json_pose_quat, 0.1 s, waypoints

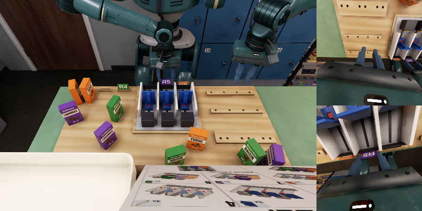R 321 64 927, -2 5 -100, 21 -98 -5, 45. L 398 330 1043, 0 0 -100, 0 -100 0, 21. Base. Camera 903 164 1447, -63 -15 -76, -21 98 -1
{"right": {"position": [0.321, 0.064, 0.927], "rotation": [0.026, -0.994, -0.106, 0.007], "gripper": 0.045}, "left": {"position": [0.398, 0.330, 1.043], "rotation": [0.001, -1.000, -0.001, 0.002], "gripper": 0.021}, "base": [0.000, 0.000, 0.000]}

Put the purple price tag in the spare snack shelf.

{"right": {"position": [0.320, 0.066, 0.913], "rotation": [0.005, -0.994, -0.106, 0.004], "gripper": 0.037}, "left": {"position": [0.399, 0.330, 1.043], "rotation": [-0.001, -1.000, -0.002, 0.002]}, "base": [0.000, 0.000, -0.001]}
